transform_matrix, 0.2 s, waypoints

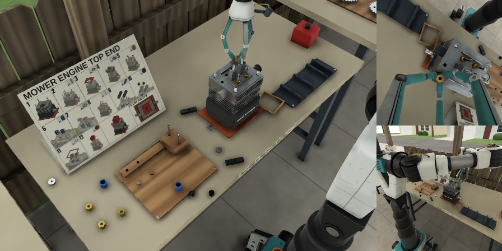R 529 -304 202, -14 15 -98, 13 98 13, 13, tips 0 -12 199, 12 6 199, -10 8 198. Base. Camera 55 532 1024, 40 -47 -79, -77 -64 0
matrix: -0.982 0.128 -0.138 0.529 0.107 0.983 0.150 -0.304 0.155 0.132 -0.979 0.202; gripper: 0.013; thumb: 0.000 -0.012 0.199; index: 0.012 0.006 0.199; middle: -0.010 0.008 0.198
base: 0.000 0.000 0.000

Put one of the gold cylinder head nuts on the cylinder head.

matrix: -0.287 0.947 -0.144 0.529 0.938 0.308 0.159 -0.303 0.195 -0.090 -0.977 0.202; gripper: 0.001; thumb: 0.000 -0.003 0.195; index: -0.005 -0.001 0.192; middle: 0.001 -0.003 0.194
